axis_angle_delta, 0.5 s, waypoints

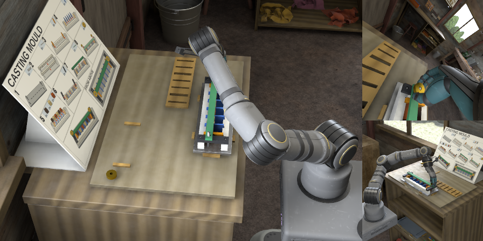R 389 -207 79, 0 0 -100, -41 -91 0, 19, tips 13 24 104, 20 56 105, 5 55 105. Base. Camera 348 1082 1112, 8 -72 -69, -99 -10 -1

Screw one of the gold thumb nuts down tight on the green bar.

position: 0.0 0.0 0.2; rotation: -0.02 0.01 1.00 2.9; gripper: 2.2; thumb: 0.0 -0.2 0.0; index: 0.0 0.2 0.0; middle: 0.0 0.2 0.0
base: 0.0 0.0 0.0
